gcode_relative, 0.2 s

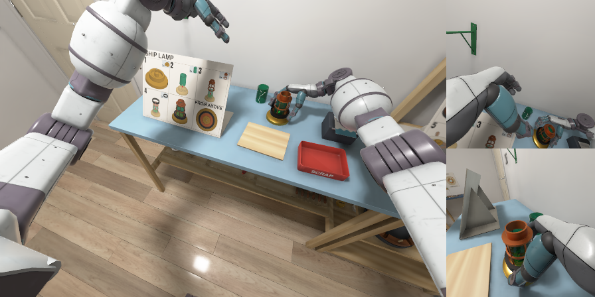R 920 -62 51, -44 44 -78, 64 76 6, 96, tips 21 0 153, 34 116 154, 9 116 154. L 846 204 376, 24 -73 -64, -95 -31 0, 95, tips 21 0 153, 29 -115 155, 6 -115 155. Base. Camera 214 21 570, 60 18 -78, 28 -96 0

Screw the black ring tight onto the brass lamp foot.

T1 G91 G1 X-0.7 Y0.2 Z-1.6 A0.0 B0.0 C0.0 S95.5
T2 G91 G1 X0.0 Y0.0 Z0.0 A0.0 B0.0 C0.0 S94.6
